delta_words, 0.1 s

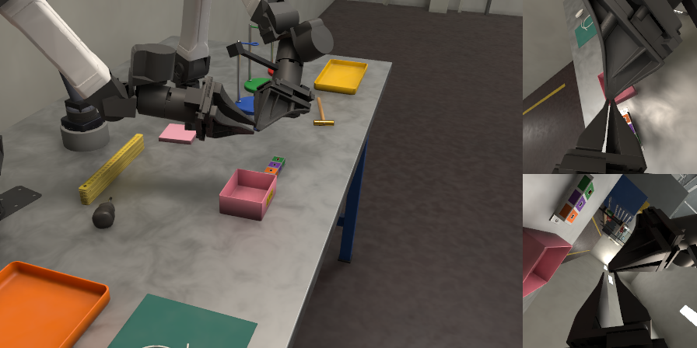R -14 413 858, 99 14 -7, 15 -65 74, 15. L 3 414 871, -15 66 -74, -53 58 62, 4. Camera 1340, 1 51 86, 100 -2 0

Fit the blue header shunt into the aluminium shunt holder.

R right 0 tipaway 0 close 6 L right 0 close 1
